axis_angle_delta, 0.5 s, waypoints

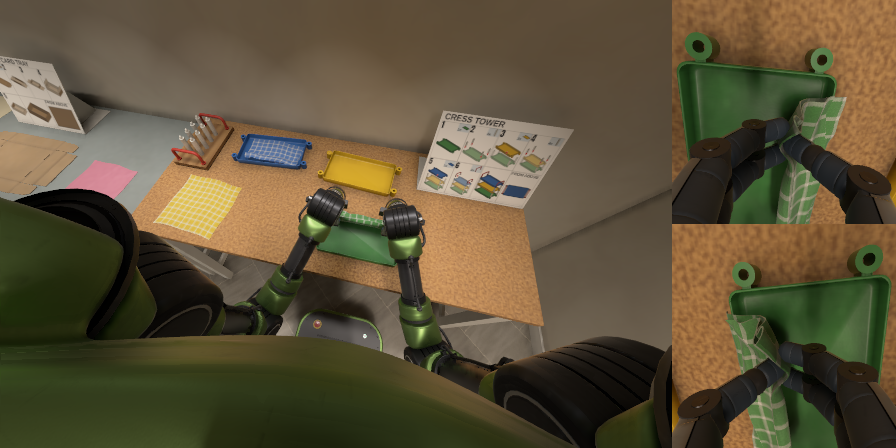R 463 -81 94, 10 0 -99, -99 2 -10, 0, tips 0 -7 144, 12 5 146, -12 4 147. L 464 102 94, 11 0 -99, 99 1 11, 0, tips 0 8 144, 12 -4 146, -12 -4 146. Base. Camera 94 14 775, 45 10 -89, 22 -97 0

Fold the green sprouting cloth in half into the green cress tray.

right position: -1.6 0.0 -1.6; rotation: 0.43 0.90 -0.11 0.7; thumb: 0.0 3.1 -2.1; index: 0.0 -2.6 -1.5; middle: 0.0 -2.6 -1.6
left position: -1.5 0.1 -1.6; rotation: 0.23 -0.97 0.01 1.0; thumb: 0.0 -3.0 -2.0; index: 0.0 2.6 -1.5; middle: 0.0 2.6 -1.6
base: 0.0 0.0 0.0
